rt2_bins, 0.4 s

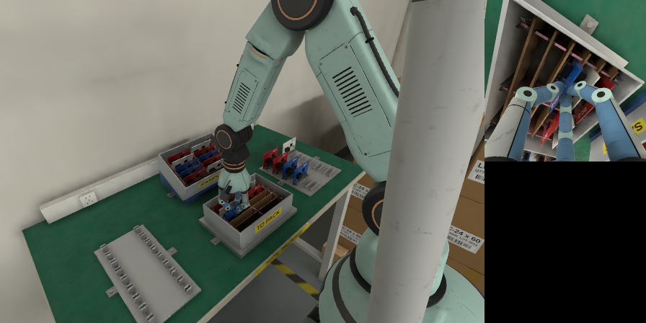R 370 33 69, 1 0 -100, 100 -1 1, 0, tips 0 -9 146, 6 5 145, -6 4 146. Base. Camera -73 442 627, 59 -59 -54, -71 -70 -1

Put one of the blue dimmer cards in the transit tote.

0 127 128 128 128 128 128 221 128 120 128 134 132 129 120 133 128 128 128 128
